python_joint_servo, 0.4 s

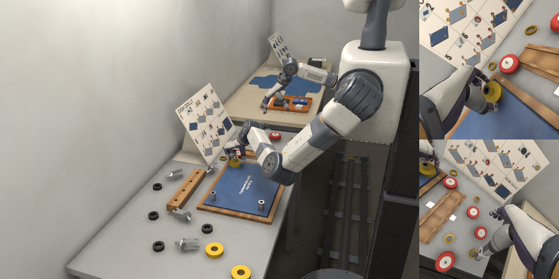R joints -5 55 11 115 54 -86 13, 428 -425 186, -24 0 -97, 97 2 -24, 96, tips 15 -12 123, 21 106 124, 4 106 125, -13 107 122, -28 104 102. L joints 35 -2 -62 74 6 -64 42, 538 -128 38, 1 -1 -100, -93 38 -1, 35, tips 15 -12 125, 15 -79 125, 6 -46 63, -10 -43 56, -22 -42 51. Torso joints 802. Base. Camera 78 1219 847, 36 -82 -44, -92 -38 -4
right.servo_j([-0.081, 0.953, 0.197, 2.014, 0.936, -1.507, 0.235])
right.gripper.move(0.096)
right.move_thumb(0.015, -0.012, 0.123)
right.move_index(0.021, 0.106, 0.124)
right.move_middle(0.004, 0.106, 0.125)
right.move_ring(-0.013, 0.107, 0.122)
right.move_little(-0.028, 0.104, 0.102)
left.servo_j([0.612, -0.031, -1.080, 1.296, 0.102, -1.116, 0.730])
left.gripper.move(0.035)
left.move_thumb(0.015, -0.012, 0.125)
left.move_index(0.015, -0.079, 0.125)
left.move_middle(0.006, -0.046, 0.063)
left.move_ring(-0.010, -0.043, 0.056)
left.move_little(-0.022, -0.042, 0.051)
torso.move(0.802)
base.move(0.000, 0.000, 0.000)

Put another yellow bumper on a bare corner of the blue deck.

left.servo_j([0.612, -0.031, -1.080, 1.295, 0.101, -1.114, 0.731])
left.gripper.move(0.037)
left.move_thumb(0.015, -0.010, 0.125)
left.move_index(0.015, -0.081, 0.125)
left.move_little(-0.021, -0.042, 0.051)
